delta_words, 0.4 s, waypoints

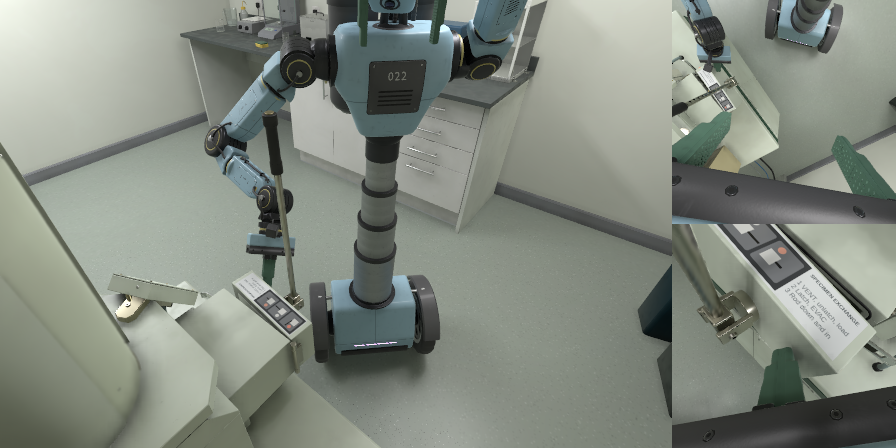R -180 667 600, -10 75 -65, -91 -33 -25, 0. L 104 131 666, 0 100 0, 100 0 9, 110. Camera 1555, -1 62 78, 100 1 0

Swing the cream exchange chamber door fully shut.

R left 11 near 6 tipaway 1 tipleft 1 open 1 L right 0
